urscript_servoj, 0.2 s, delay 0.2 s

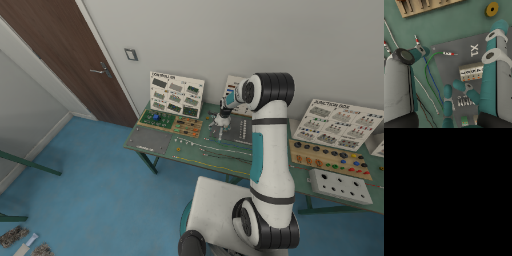R joints -16 48 98 0 34 82, 589 149 932, 0 0 -100, 39 -92 0, 54, tips 0 -69 147, 108 -35 133, 11 15 133, -11 15 133, -112 -37 129. Torso joints 827. Base. Camera 11 206 1760, 53 14 -83, 25 -97 0
servoj([-0.2730, 0.8447, 1.7057, -0.0002, 0.5900, 1.4393])
rq_move(167)
set_thumb([0.000, -0.069, 0.147])
set_index([0.108, -0.035, 0.133])
set_middle([0.011, 0.015, 0.133])
set_ring([-0.011, 0.015, 0.133])
set_little([-0.112, -0.037, 0.129])
set_torso([0.827])
set_base([0.000, 0.000, 0.0000])

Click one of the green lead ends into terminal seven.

servoj([-0.2964, 0.8776, 1.6863, -0.0037, 0.5711, 1.7318])
rq_move(175)
set_thumb([0.000, -0.064, 0.147])
set_index([0.113, -0.036, 0.129])
set_middle([0.011, 0.014, 0.133])
set_ring([-0.010, 0.014, 0.132])
set_little([-0.113, -0.037, 0.129])
set_base([0.000, 0.000, 0.0002])
